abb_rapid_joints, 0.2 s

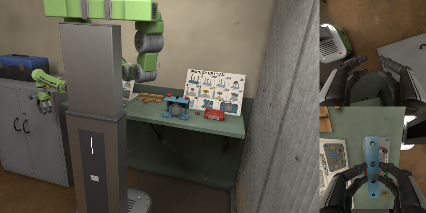R joints -50 13 53 47 118 149 -11, 403 186 144, 1 -2 -100, -100 0 -1, 22, tips 18 -18 146, 18 20 146, -18 19 146, -18 -18 146. L joints 80 -14 44 72 136 125 -54, 146 572 -12, 0 0 -100, 34 94 0, 24, tips 19 20 146, 18 -20 147, -18 -20 147, -18 19 147. Torso joints 746. Base. Camera -989 -559 626, 89 25 -37, 28 -96 4
T_ROB_R: MoveAbsJ [-50.3,12.6,53.4,46.5,118.3,148.7,-10.8], vmax, fine, tool0;
T_ROB_R: g_MoveTo 21.7;
T_ROB_R: Set_thumb [18.0,-18.2,145.6];
T_ROB_R: Set_index [18.4,19.5,145.9];
T_ROB_R: Set_middle [-18.4,19.5,145.8];
T_ROB_R: Set_ring [-18.4,-18.3,145.7];
T_ROB_L: MoveAbsJ [80.2,-14.5,43.6,71.6,136.1,125.3,-54.4], vmax, fine, tool0;
T_ROB_L: g_MoveTo 23.6;
T_ROB_L: Set_thumb [18.7,19.8,146.4];
T_ROB_L: Set_index [18.4,-19.8,146.6];
T_ROB_L: Set_middle [-18.4,-19.6,146.6];
T_ROB_L: Set_ring [-18.4,19.3,146.8];
Set_torso [745.8];
Set_base [0.0,0.0,0.0];

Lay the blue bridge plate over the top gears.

T_ROB_R: MoveAbsJ [-50.3,12.6,52.9,46.9,118.6,148.3,-10.5], vmax, fine, tool0;
T_ROB_R: g_MoveTo 6.9;
T_ROB_R: Set_thumb [18.1,1.5,137.0];
T_ROB_R: Set_index [18.4,-10.4,131.9];
T_ROB_R: Set_middle [-18.4,-9.4,131.9];
T_ROB_R: Set_ring [-18.4,9.7,132.7];
T_ROB_L: g_MoveTo 23.4;
T_ROB_L: Set_thumb [17.9,20.0,146.6];
T_ROB_L: Set_index [18.4,-19.9,146.4];
T_ROB_L: Set_middle [-18.4,-19.7,146.9];
T_ROB_L: Set_ring [-18.4,19.7,147.1];
Set_base [0.1,0.2,0.0];
